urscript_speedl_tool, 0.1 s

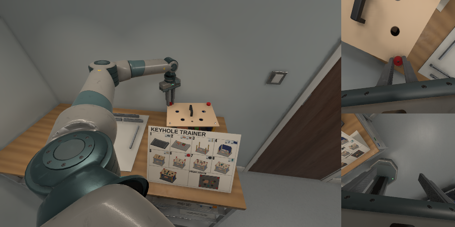R 462 221 21, 0 100 0, 68 0 -74, 128. L -4 537 719, 0 100 0, -81 0 -58, 25. Base. Head 47 41. Camera 722, 0 66 75, 100 0 0

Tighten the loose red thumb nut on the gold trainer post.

speedl(in_tool([0.000, 0.000, 0.000, 0.00, 0.00, 0.00]), a=5) # right
rq_move(0) # right
speedl(in_tool([0.000, 0.000, 0.000, 0.01, 0.02, 1.99]), a=5) # left
rq_move(255) # left
set_base([0.000, 0.000, 0.00])
set_head([0.00, 0.00])
